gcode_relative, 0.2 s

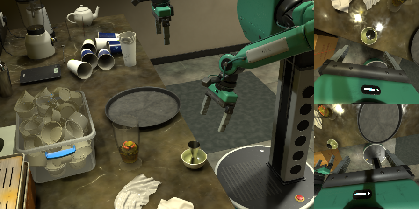R 570 99 388, 0 0 -100, 0 -100 0, 110. L 489 421 187, 34 5 -94, 16 -99 0, 110. Camera 890 1431 922, -17 -83 -52, -97 24 -7

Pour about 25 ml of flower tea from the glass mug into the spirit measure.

T1 G91 G1 X0.0 Y-0.1 Z0.0
T2 G91 G1 X1.3 Y4.0 Z0.6 A0.1 B-0.8 C0.3 S109.7
